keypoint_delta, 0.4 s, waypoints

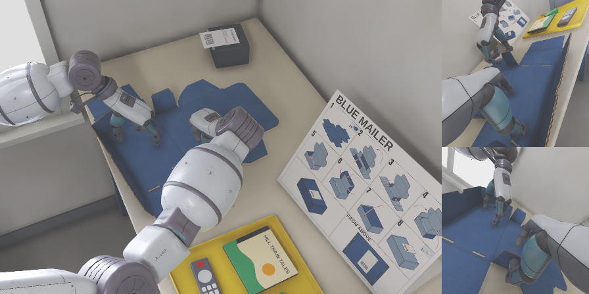R -48 1085 890, -7 99 14, -47 -15 87, 22, tips 24 24 134, 26 78 135, 8 54 93. L -232 1119 942, 0 100 0, -99 0 17, 55, tips 21 -6 153, 21 -108 154, 9 -54 90. Base. Camera 1141, 0 77 63, 100 0 0

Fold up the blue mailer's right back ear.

R507509505504499489508505481t500500500i500492500m500500500 L498517500505499499496499500t500497500i501501500m500500500 B500500500
